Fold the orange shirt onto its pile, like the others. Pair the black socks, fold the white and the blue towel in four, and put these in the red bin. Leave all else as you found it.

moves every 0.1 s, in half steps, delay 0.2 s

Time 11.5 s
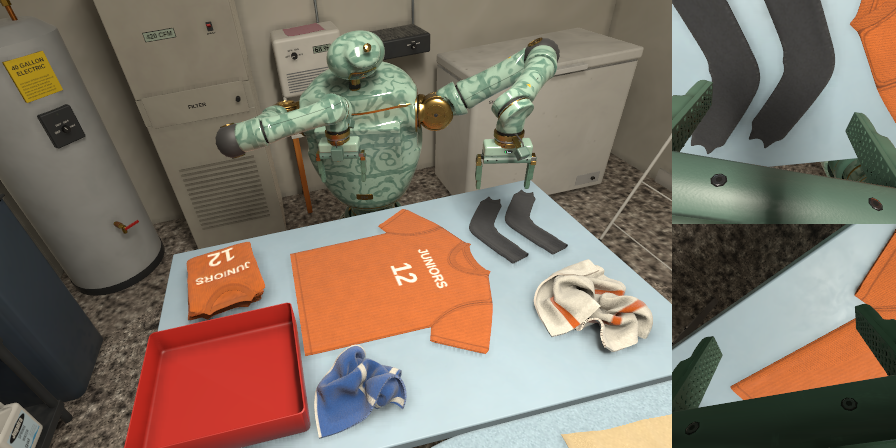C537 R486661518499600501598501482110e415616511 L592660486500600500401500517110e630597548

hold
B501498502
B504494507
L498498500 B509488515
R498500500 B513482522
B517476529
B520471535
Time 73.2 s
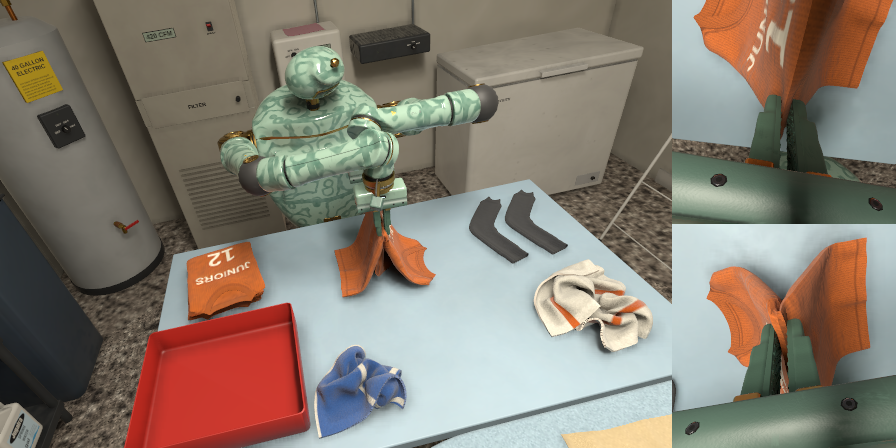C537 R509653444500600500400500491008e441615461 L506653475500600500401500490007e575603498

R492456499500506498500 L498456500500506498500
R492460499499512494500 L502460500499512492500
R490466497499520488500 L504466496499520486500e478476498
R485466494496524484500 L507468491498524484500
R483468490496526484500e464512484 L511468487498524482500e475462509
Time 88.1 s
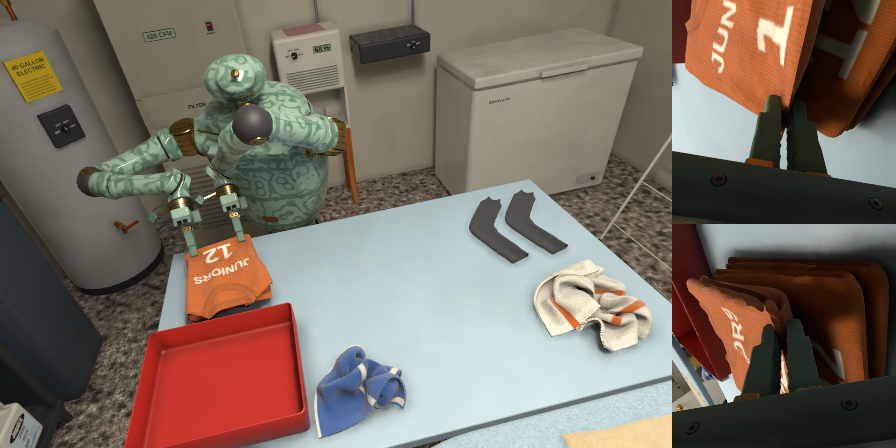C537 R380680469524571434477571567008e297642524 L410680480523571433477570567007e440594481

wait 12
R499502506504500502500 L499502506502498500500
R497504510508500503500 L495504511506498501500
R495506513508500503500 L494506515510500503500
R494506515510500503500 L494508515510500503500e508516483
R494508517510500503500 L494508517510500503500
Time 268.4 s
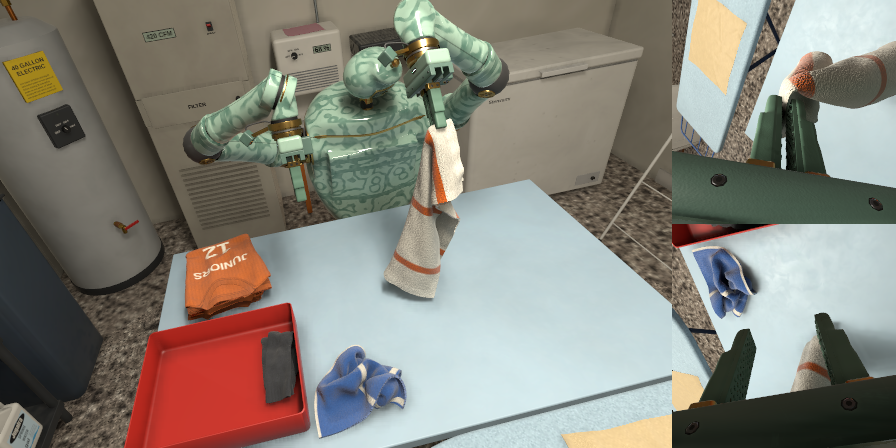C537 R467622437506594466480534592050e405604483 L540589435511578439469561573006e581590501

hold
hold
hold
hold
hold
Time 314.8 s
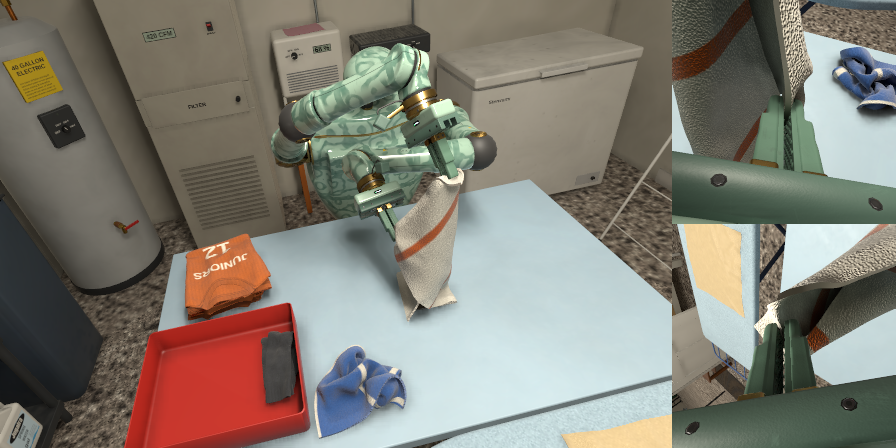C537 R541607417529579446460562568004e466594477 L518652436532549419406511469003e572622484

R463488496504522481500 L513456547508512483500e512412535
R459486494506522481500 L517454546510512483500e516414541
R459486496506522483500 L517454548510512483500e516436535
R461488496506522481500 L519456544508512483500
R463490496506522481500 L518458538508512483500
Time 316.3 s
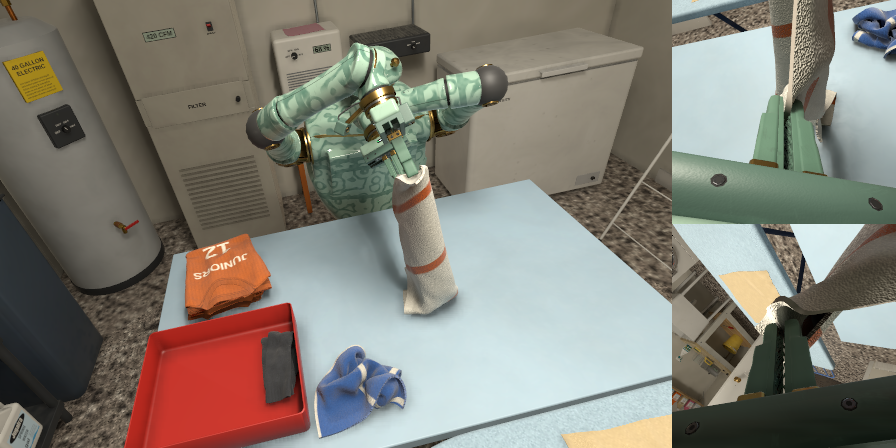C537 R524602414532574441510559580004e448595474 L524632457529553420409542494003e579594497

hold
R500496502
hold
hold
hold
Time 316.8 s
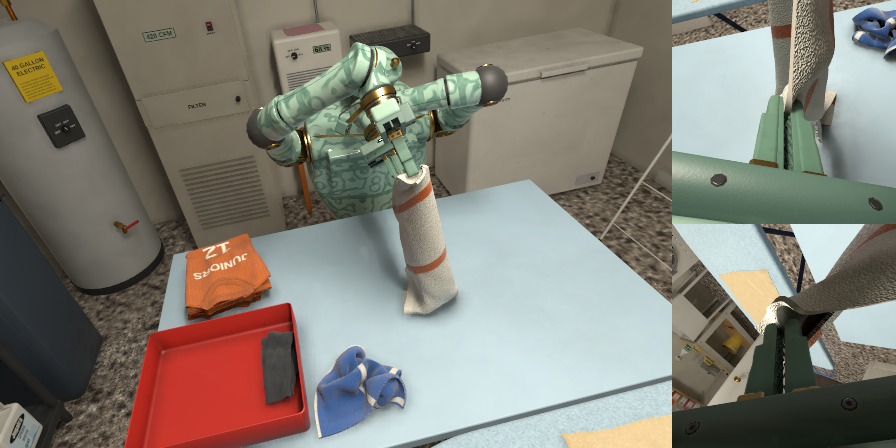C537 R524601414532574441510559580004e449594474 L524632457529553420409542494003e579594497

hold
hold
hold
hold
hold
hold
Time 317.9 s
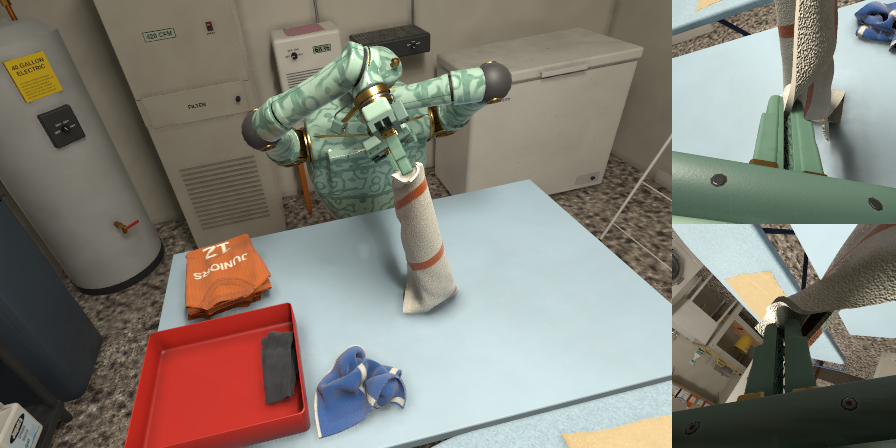C537 R520600415533573440524555580004e444595474 L527627459529554421414550503003e584592500

R463482514508522479500 L536446520510514479500
R463482516508522479500 L534446521510514479500
R468484519508520479500 L532446521510512479500e530476537
R474486521506518481500 L530446519508510483500e529470545
R478486524506518483500 L528444519504508485500e522474540
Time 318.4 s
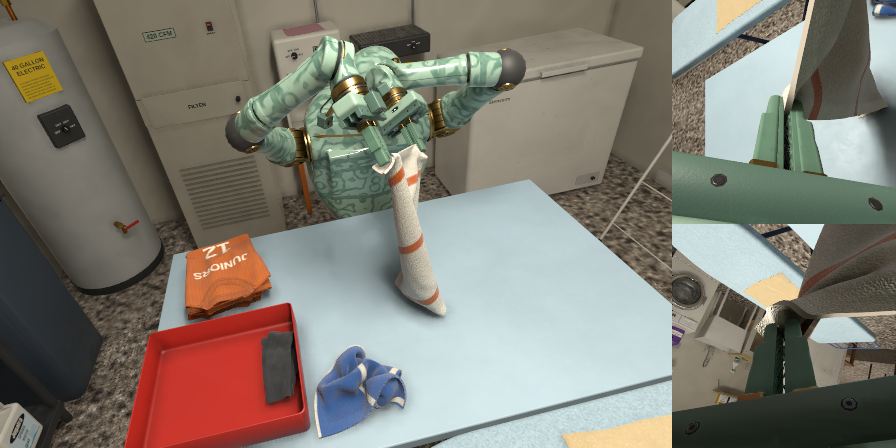C537 R511596419536571439548541577004e434596475 L537613464528556422426564519003e593587507

R481486528506518483500 L526442519503508488500
R481488532504518483500 L524440520505508487500
R481490530504516483500 L524442518505508487500
R481490528506516483500 L522446518505508487500
R484492524506516483500e486508499 L518454516503506488500
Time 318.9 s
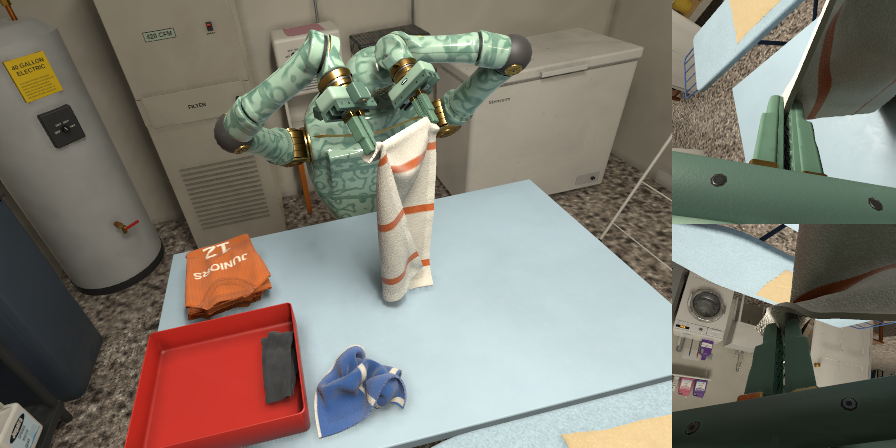C537 R506593427537568437565528570004e427596476 L544598469528556422436571529003e599582516

R488492517504516485500e493514493 L515462512503506488500e505486526
R491496507501512492500e499510494 L509476507
hold
hold
hold
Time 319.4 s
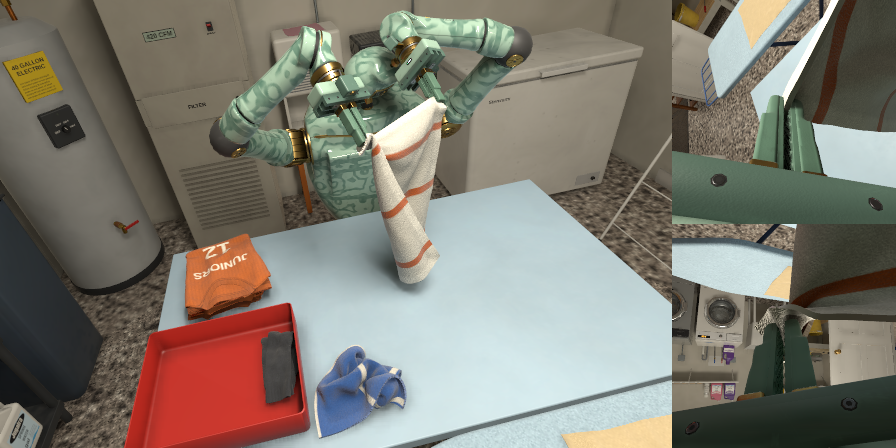C537 R504591431538567436575518564004e426598476 L546590471528556422443575534003e600580521

hold
hold
hold
hold
hold
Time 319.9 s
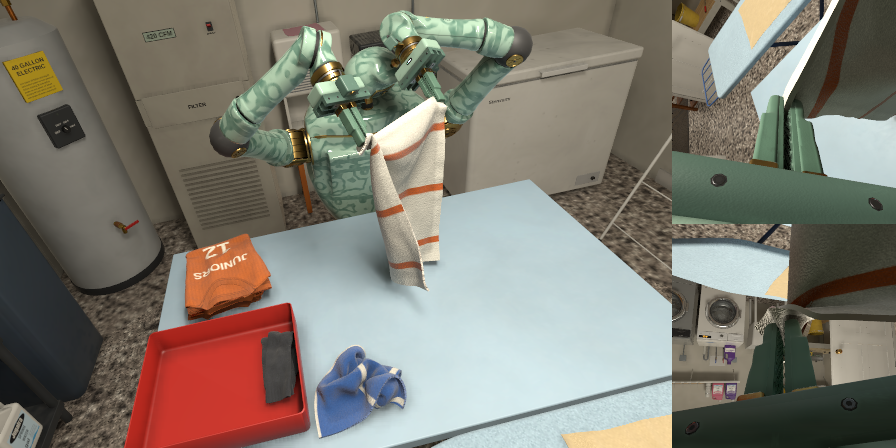C537 R504591431538567436575518564004e426598476 L546590471528556422443575533003e600580521

hold
hold
hold
hold
hold
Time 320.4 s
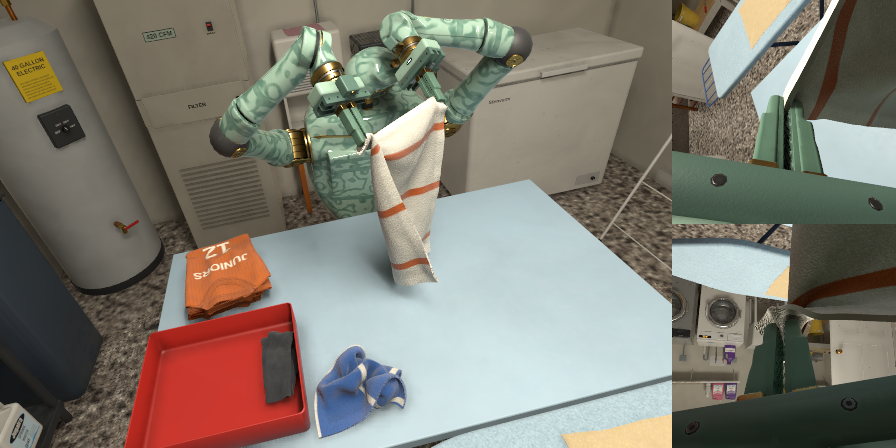C537 R504591431538567436575518564004e426598476 L546590471528556422443575533003e600580521

hold
hold
hold
hold
hold
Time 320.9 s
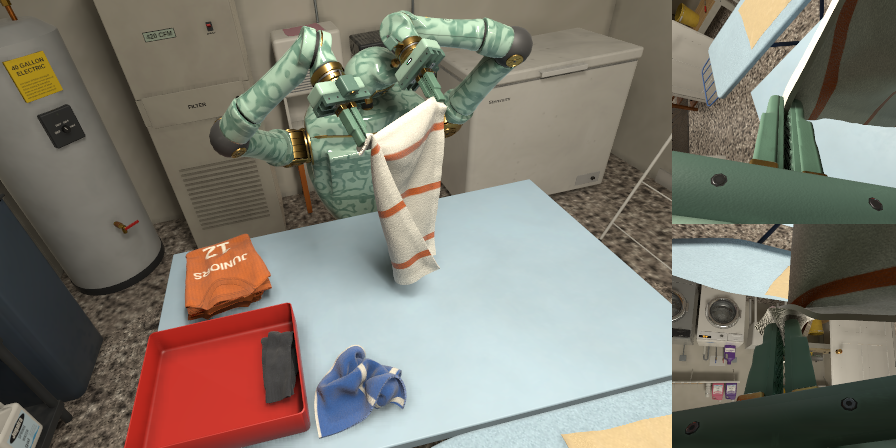C537 R504591431538567436575518564004e426598476 L546590471528556422443575533003e600580521

hold
hold
hold
hold
hold
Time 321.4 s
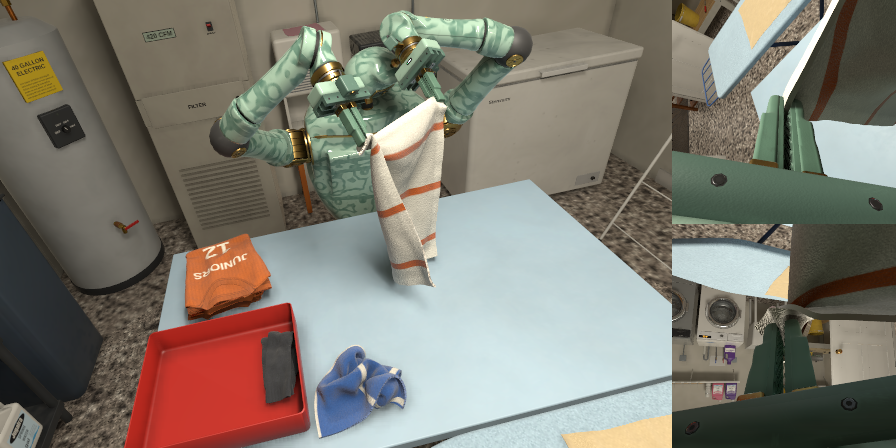C537 R504591431538567436575518564004e426598476 L546590471528556422443575533003e600580521

hold
hold
hold
hold
hold
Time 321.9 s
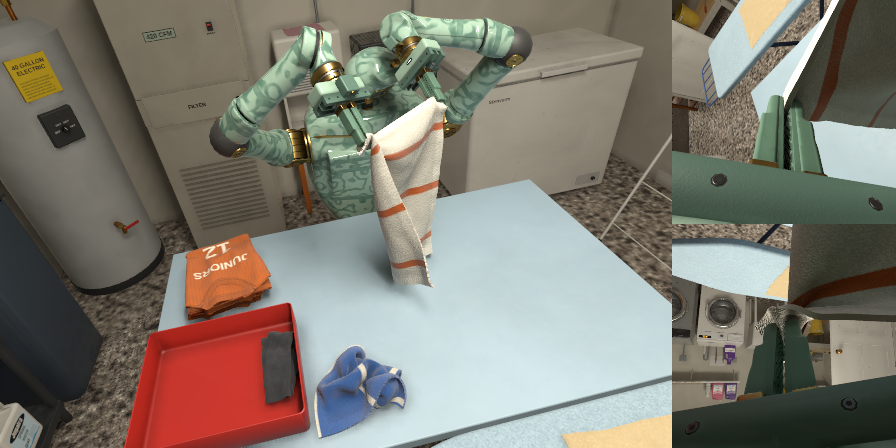C537 R504591431538567436575518564004e426598476 L546590471528556422443575533003e600580521

hold
hold
hold
hold
hold
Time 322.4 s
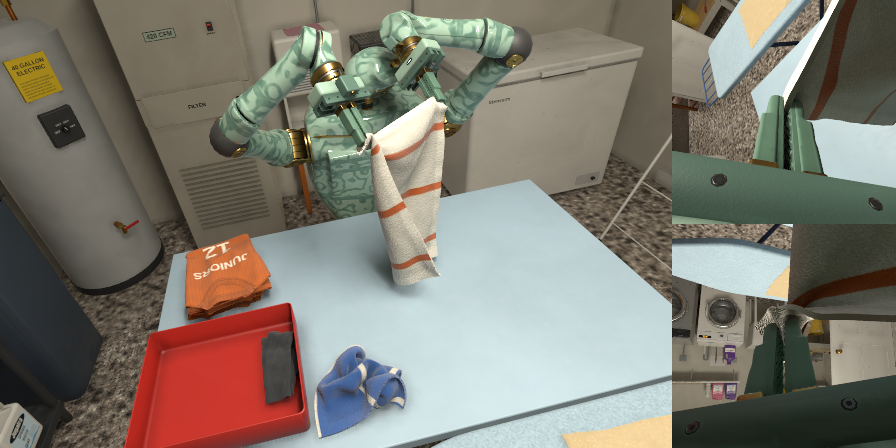C537 R504591431538567436575518564004e426598476 L546590471528556422443575533003e600580521

hold
hold
hold
hold
hold
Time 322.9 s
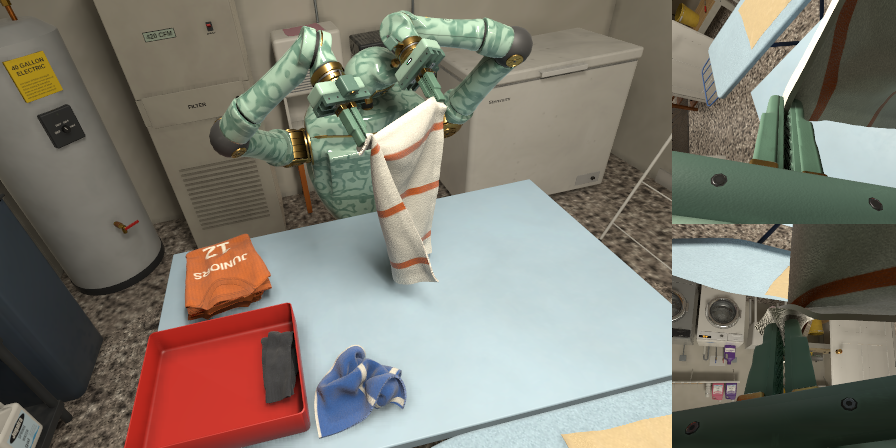C537 R504591431538567436575518564004e426598476 L546590471528556422443575533003e600580521

hold
hold
hold
hold
hold
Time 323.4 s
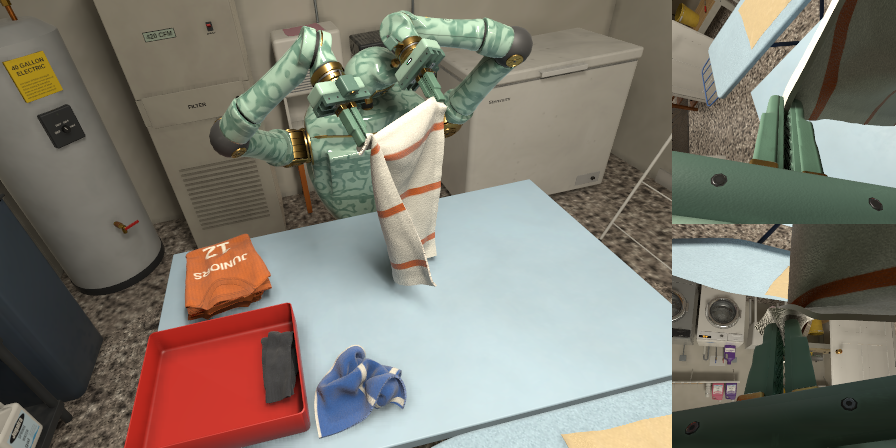C537 R504591431538567436575518564004e426598476 L546590471528556422443575533003e600580521

hold
hold
hold
hold
hold
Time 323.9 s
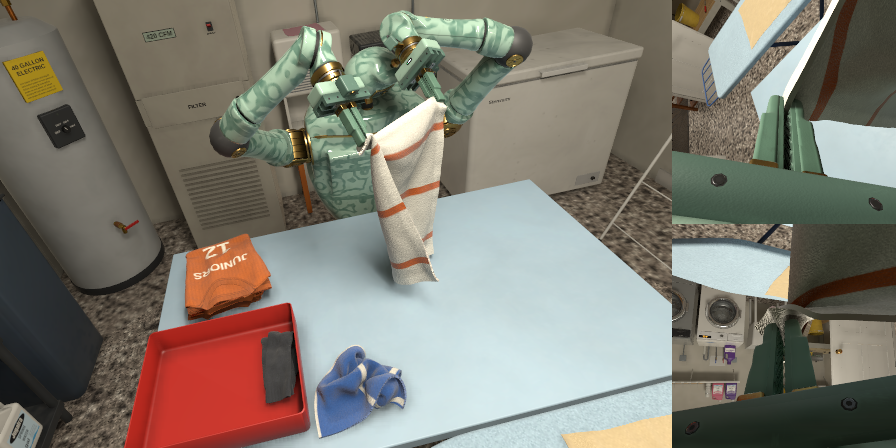C537 R504591431538567436575518564004e426598476 L546590471528556422443575533003e600580521

hold
hold
hold
hold
hold
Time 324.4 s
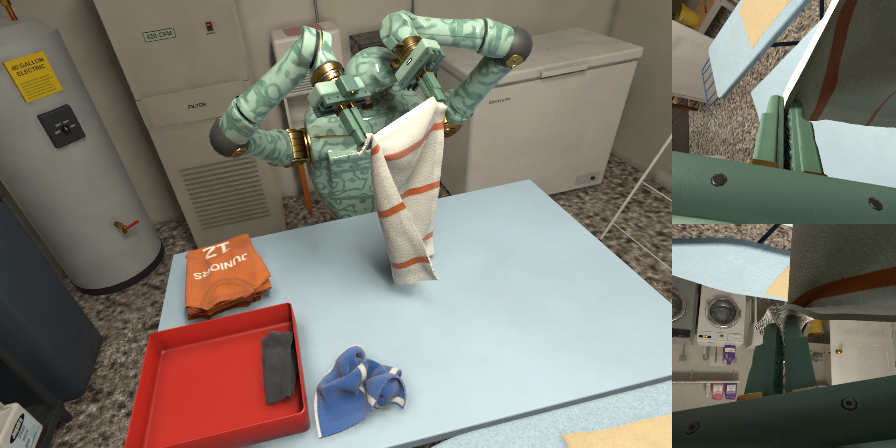C537 R504591431538567436575518564004e426598476 L546590471528556422443575533003e600580521

hold
hold
hold
hold
hold
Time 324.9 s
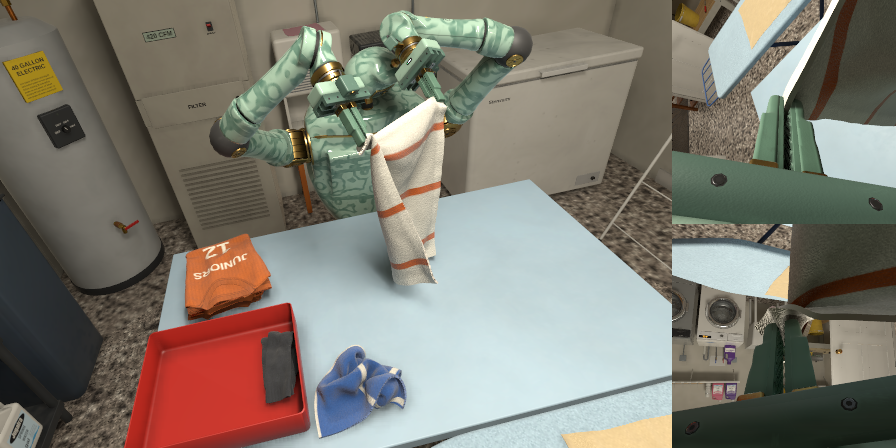C537 R504591431538567436575518564004e426598476 L546590471528556422443575533003e600580521

hold
hold
hold
hold
hold
hold
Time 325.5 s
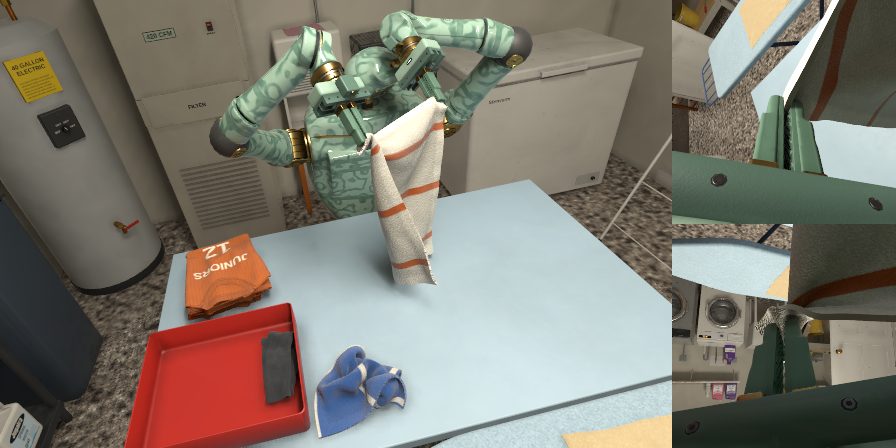C537 R504591431538567436575518564004e426598476 L546590471528556422443575533003e600580521

hold
hold
hold
hold
hold
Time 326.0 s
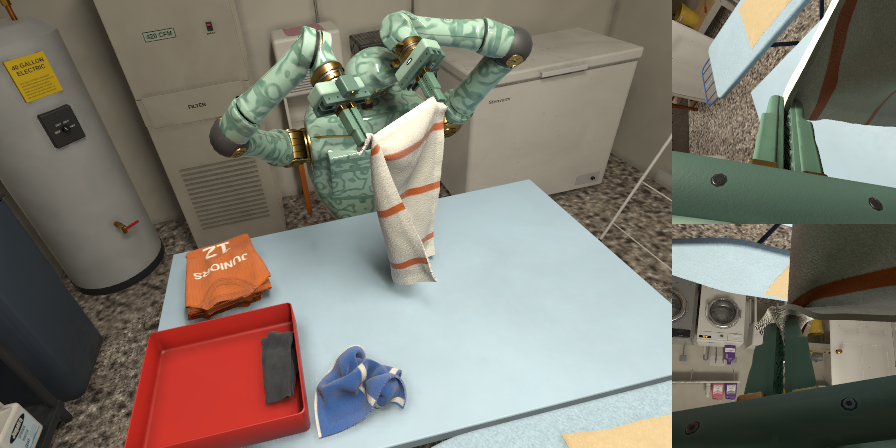C537 R504591431538567436575518564004e426598476 L546590471528556422443575533003e600580521

hold
hold
hold
hold
R497502494504506502500 L494498501500498500500
R495502490510514503500 L486498497500496500500
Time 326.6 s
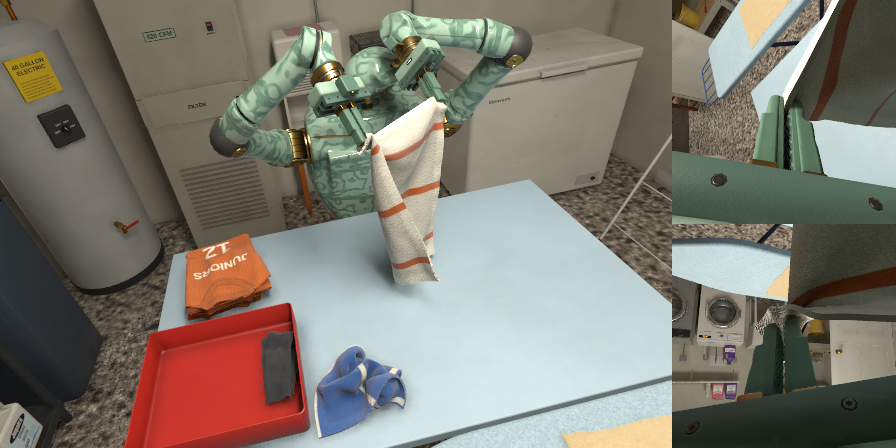C537 R504591431538567436575518564004e426598476 L546590471528556422443575533003e600580521

R495504486513516505500e526488499 L479496494502494502500
R495502486512518503500e526492497 L475496493
R494504485512520501500e528496495 L473496493500496502500
R492504485514522499500e524496497 L475498493500496502500
R492504483516522496500e526498495 L473498493500496502500
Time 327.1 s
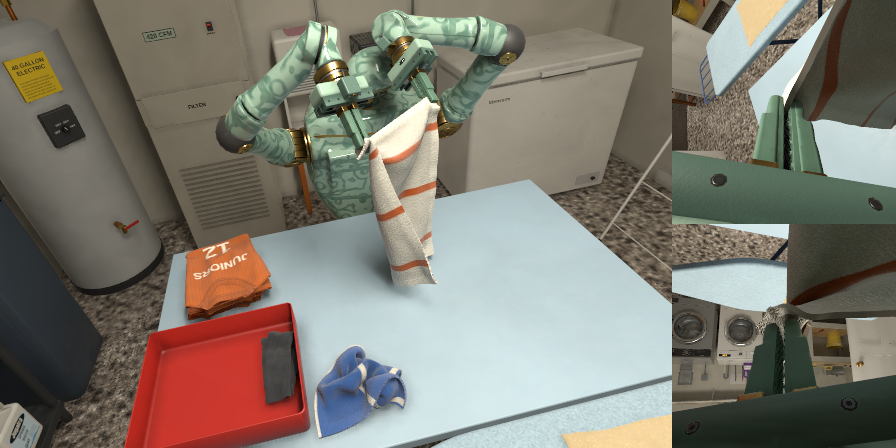C537 R503592428529574439583512554004e431596475 L541590469530557424442574533003e594578520

R490500483514524497500e522496500 L471496493500496502500
R488502483514524497500e522496500 L471496495
R486502481514522497500 L473498495500496500500
R486502481514522495500 L477498494500496500500
R488502483514524495500 L477496494500496502500
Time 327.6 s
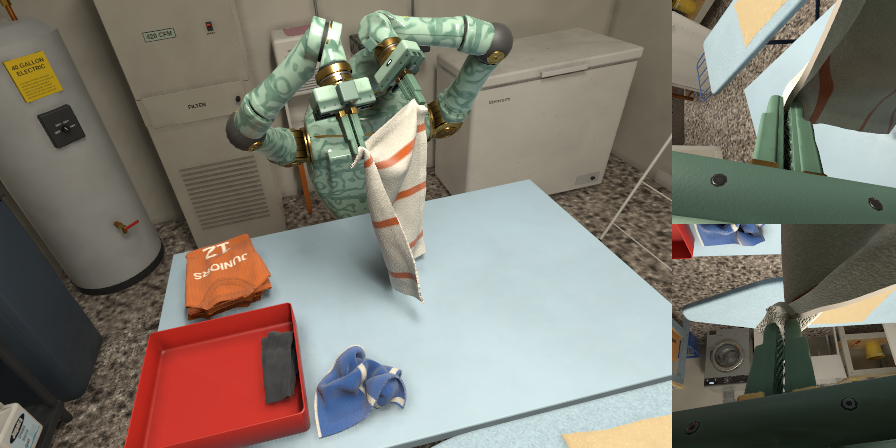C537 R500593423519581445593504537004e437594475 L534589467532558425440574531003e585576518

R490500485514524497500 L481496496
R493500489514522497500 L486496497498498502500
R495498494508514497500
R498498500
hold
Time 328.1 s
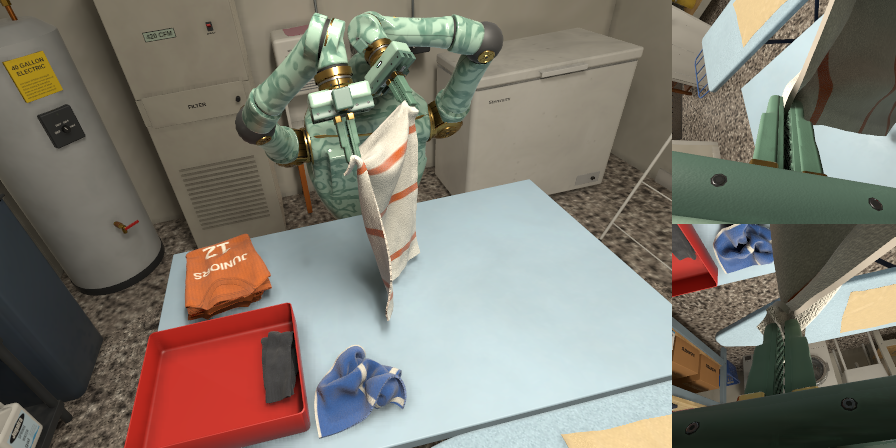C537 R498594419512587451598497520004e443592476 L530589466533559426438573530003e581575518

R500500502500500500500
hold
hold
hold
R500498500
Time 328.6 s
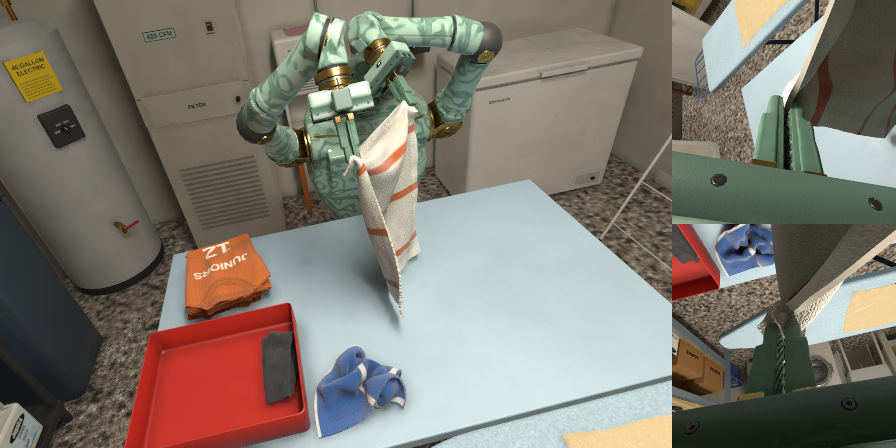C537 R498594419512587452598497519004e443592476 L530589466533558426438573530003e581575518

hold
hold
hold
hold
hold
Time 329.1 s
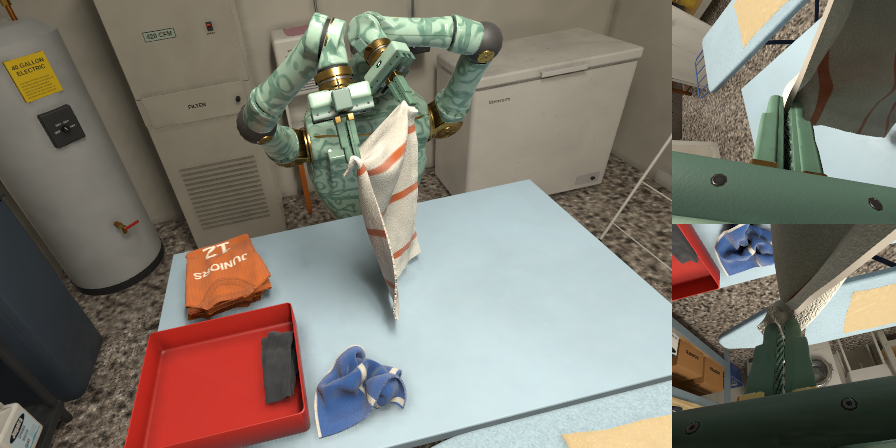C537 R498594419512587452598497519004e443592476 L530589466533558426438573530003e581575518

hold
hold
hold
hold
hold
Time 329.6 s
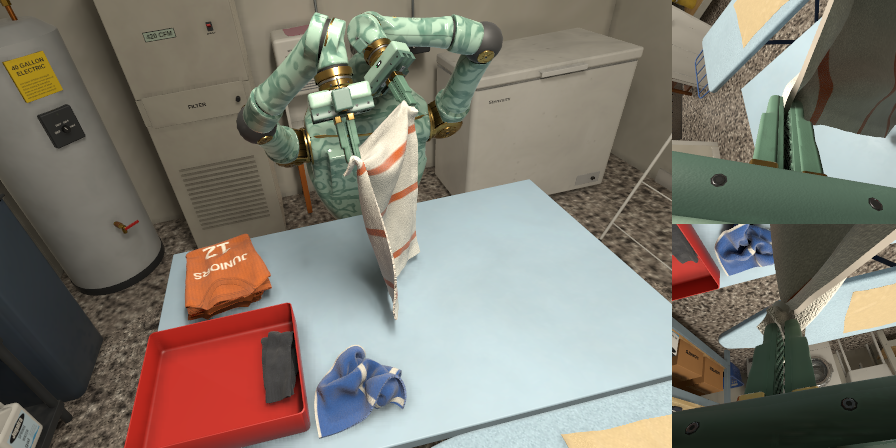C537 R498594419512587452598497519004e443592476 L530589466533558426438573530003e581575518

hold
hold
hold
hold
hold
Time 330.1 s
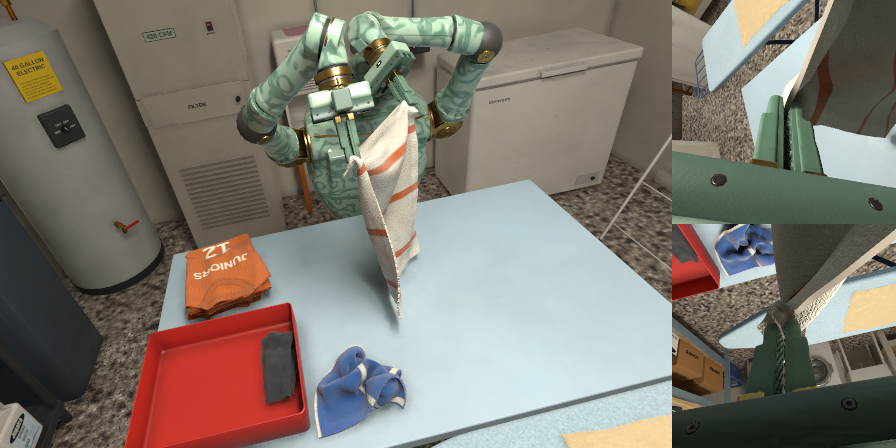C537 R498594419512587452598497519004e443592476 L530589466533558426438573530003e581575518

hold
hold
hold
hold
hold
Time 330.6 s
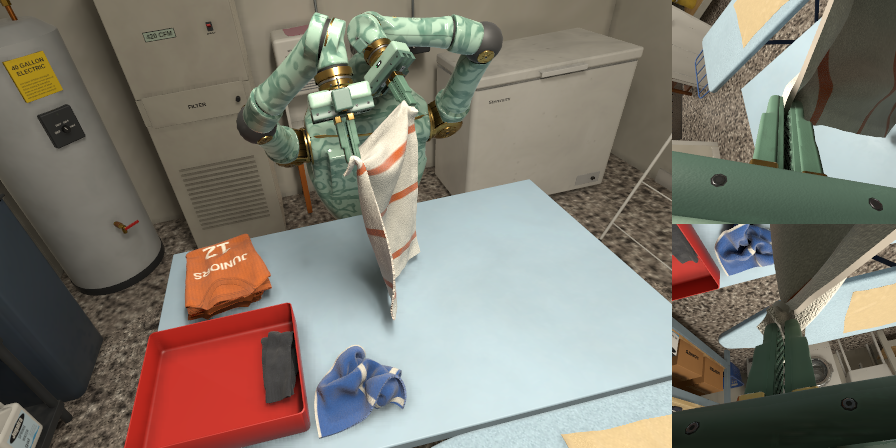C537 R498594419512587452598497519004e443592476 L530589466533558426438573530003e581575518

hold
hold
hold
hold
hold
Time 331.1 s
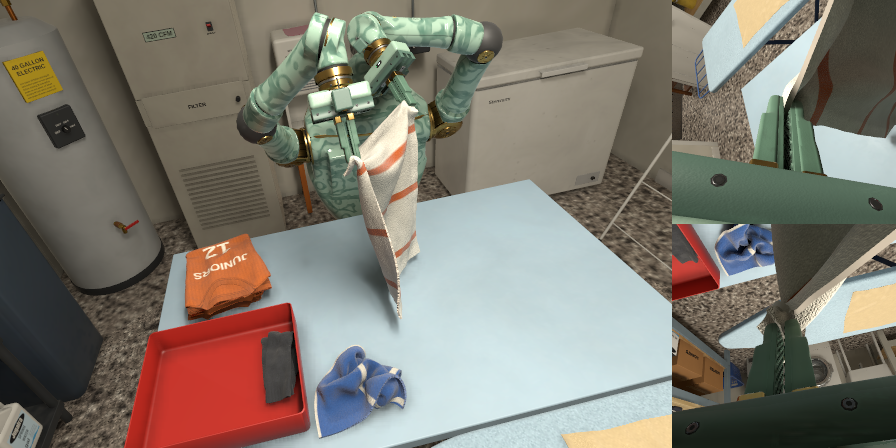C537 R498594419512587452598497519004e443592476 L530589466533558426438573530003e581575518

hold
hold
hold
hold
hold
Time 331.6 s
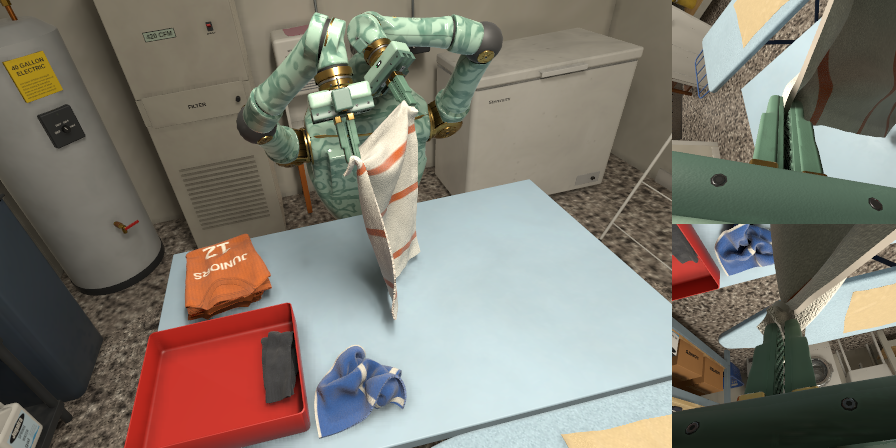C537 R498594419512587452598497519004e443592476 L530589466533558426438573530003e581575518

hold
hold
hold
hold
hold
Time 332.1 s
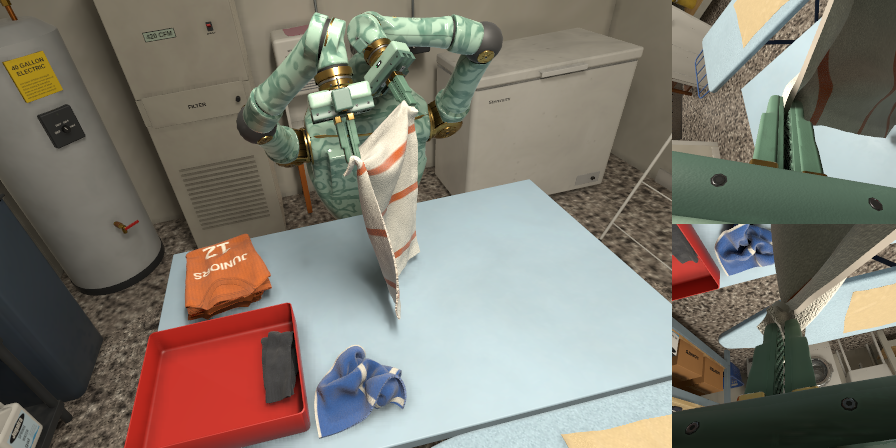C537 R498594419512587452598497519004e443592476 L530589466533558426438573530003e581575518

hold
hold
hold
hold
hold
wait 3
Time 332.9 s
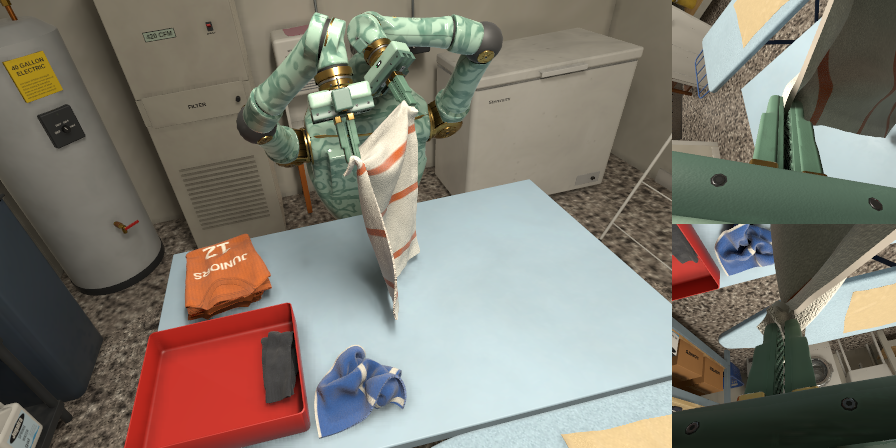C537 R498594419512587452598497519004e443592476 L530589466533558426438573530003e581575518

hold
hold
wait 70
R502504498502500500500 L492500503500496504500
R506508495502498500500 L482502504501492506500
R509514493502496500500 L476506505501492508500
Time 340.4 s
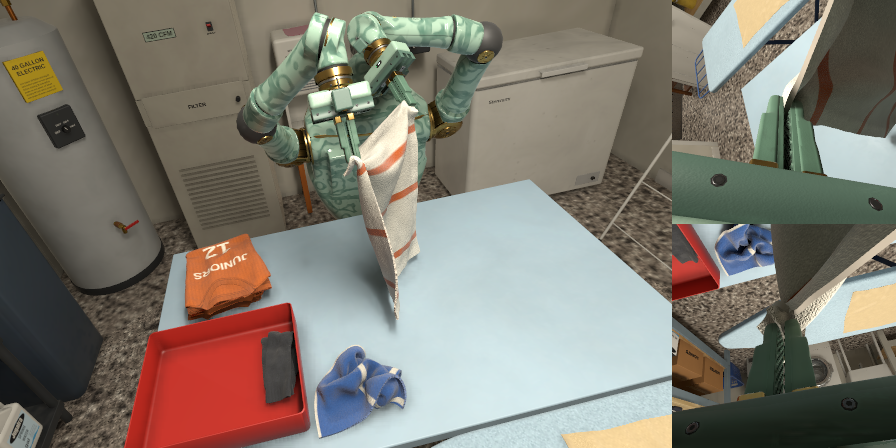C537 R498594419513587452598497520004e444592476 L530589466533559426437572529003e580574518

R511514493 L472506505501492508500
R515516490502498500500 L472506505501492508500
R513516491502496500500 L470506505501494508500
R513516491 L471506507499494510500
R511516491502496500500 L473506507499492510500e474500499
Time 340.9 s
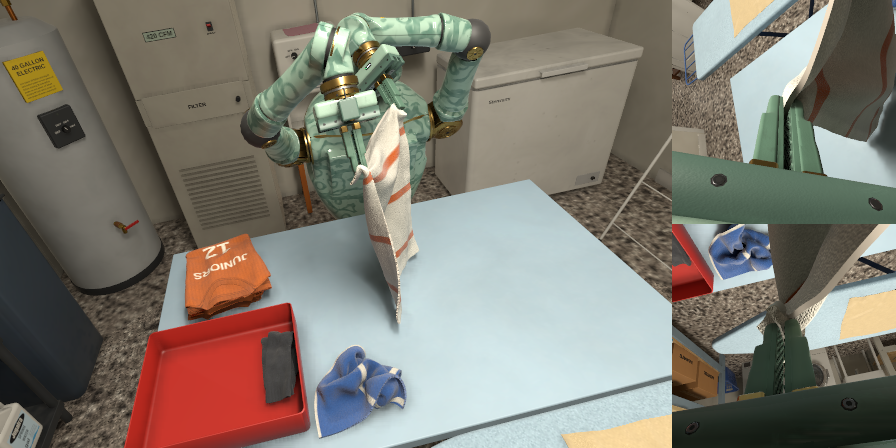C537 R501598416514588454597496523004e446594474 L523590467534562429430567525003e573572520

R509512493 L478504504501492508500
R508508495500498500500 L482502502501494508500
R506504499500498500500 L490500503
R502500502 L496500504
hold
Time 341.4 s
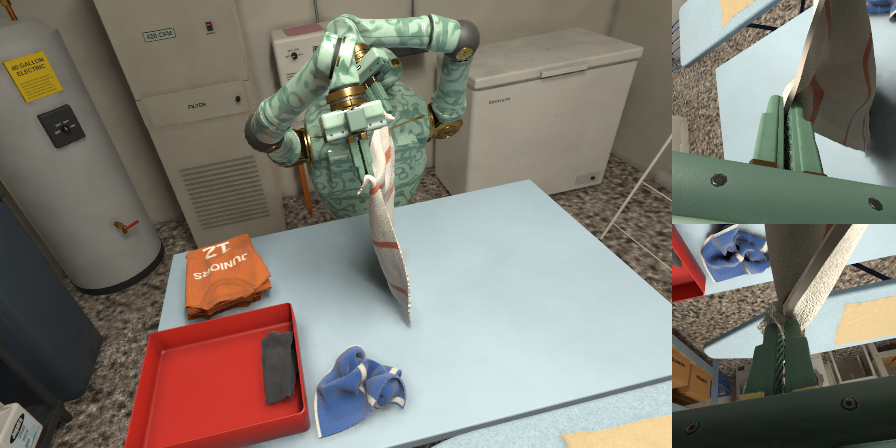C537 R503602415515588455597496525004e448596473 L517592467534565432424562521003e567572520

hold
hold
hold
L500498502500498500500
hold
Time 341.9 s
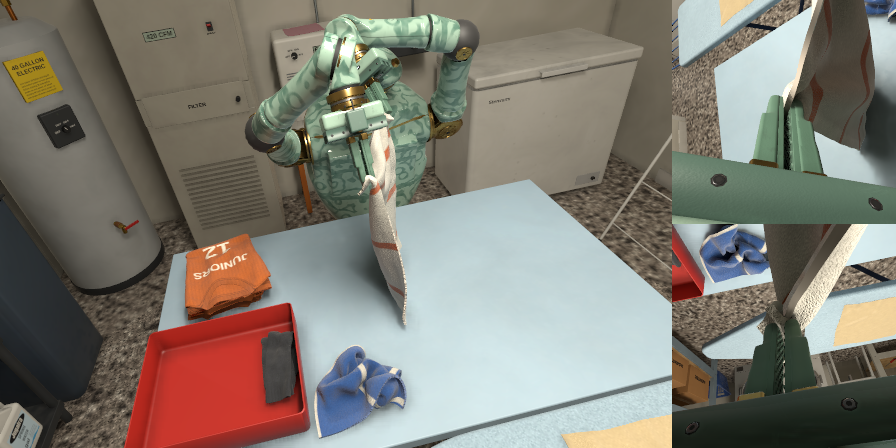C537 R503602414515588456597496526004e448596473 L517592467534564431424562521003e567572520

hold
hold
hold
hold
hold
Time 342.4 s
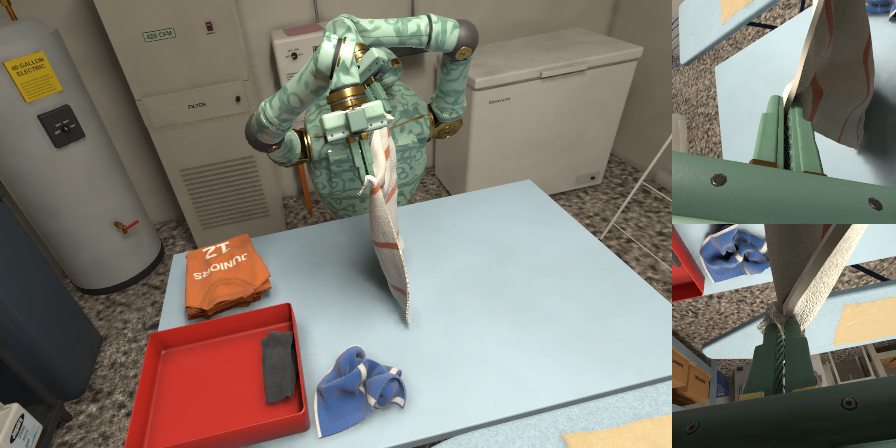C537 R503602414515588456597496526004e448596473 L517592467535565432424562520003e567572520

hold
hold
hold
hold
hold
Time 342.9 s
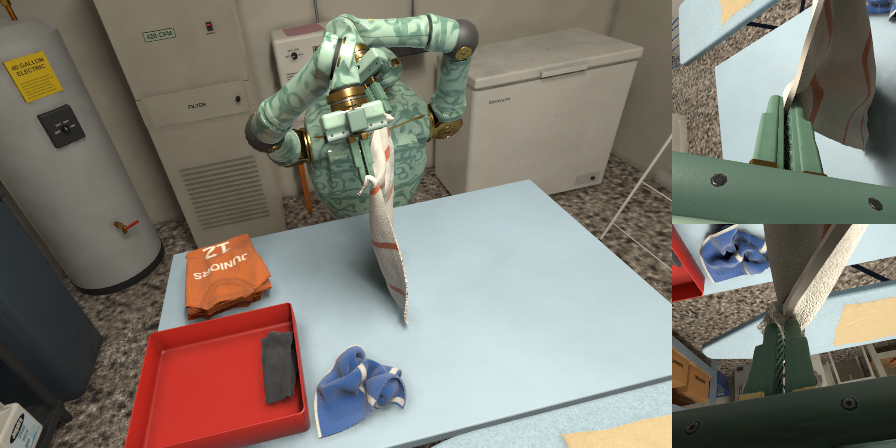C537 R503602414515588456597496525004e448596473 L517592467535565432424562521003e567572520

hold
hold
hold
hold
hold
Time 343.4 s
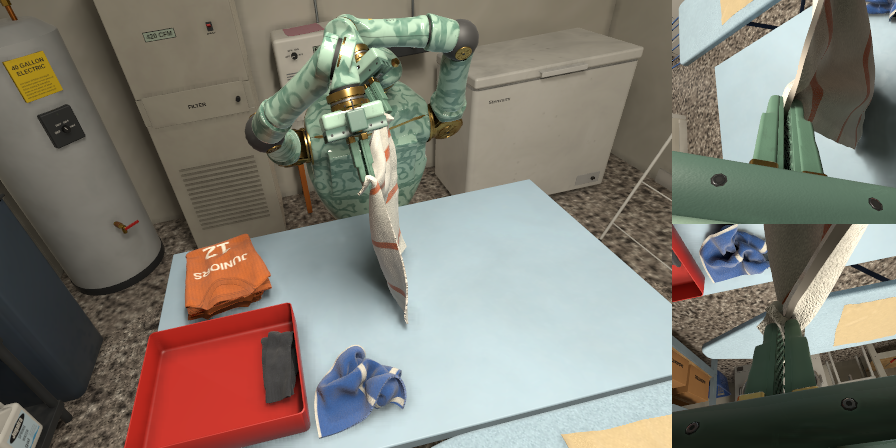C537 R503602414515588456597496526004e448596473 L517592467535565432424562521003e567572520

hold
hold
hold
hold
hold
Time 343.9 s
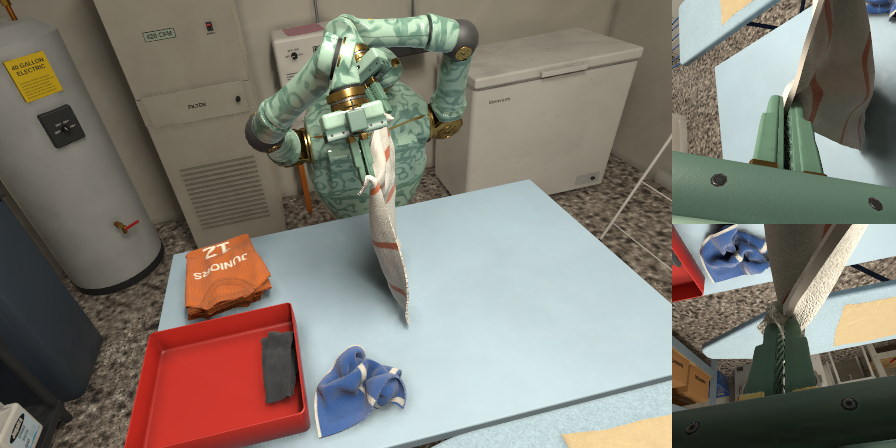C537 R503602414515588456597496526004e448596473 L517592467535565432424562521003e567572520

hold
R510506499 L510502499
R520512498500498500500 L520508496502500500500
R528518495 L530512495504498500500
R532522495500496500500e523520488 L532512495504498500500
R534522494e529522487 L534512494504498500500
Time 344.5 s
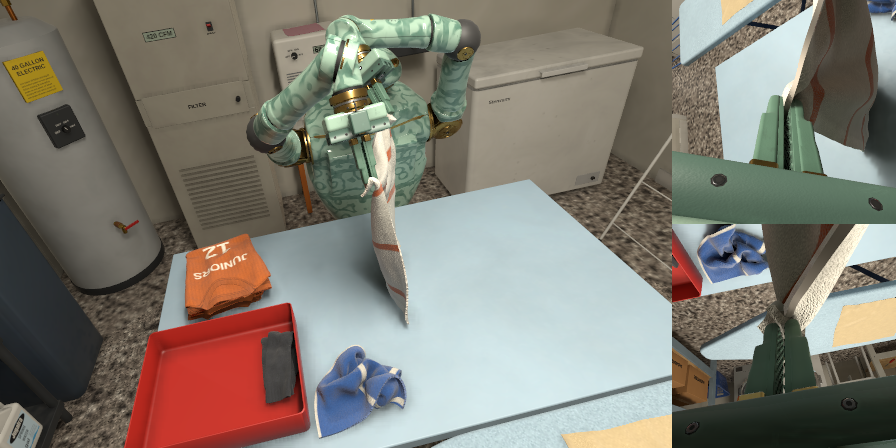C537 R506604414515588456596497526004e450597472 L520593467535565432424562521003e570573519

R537522492498496500500e531522489 L537514492504498502500
R539522492498494498500e529522489 L539516490506496501500
R541518490496494498500e527524493 L539518492506496501500
R541518490494492497500e527522491 L541520492506494499500
R545516489494492497500e528518495 L545522491506494499500
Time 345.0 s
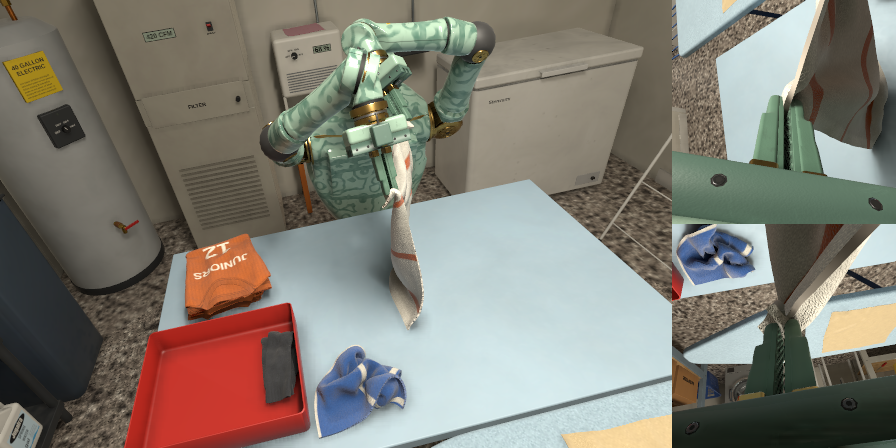C537 R516610412517588456595496530004e458603469 L529597464536568436424561522003e579575517

R545516487494492497500e532520495 L547524489506494501500
R547514489494490497500e534518496 L547524489506494501500
R549522489496490496500e536520498 L547528491506494501500
R549522487496492496500e536522500 L547528489506494501500e522510498
R549526487494490497500e532528497 L547532489508494503500e537522490
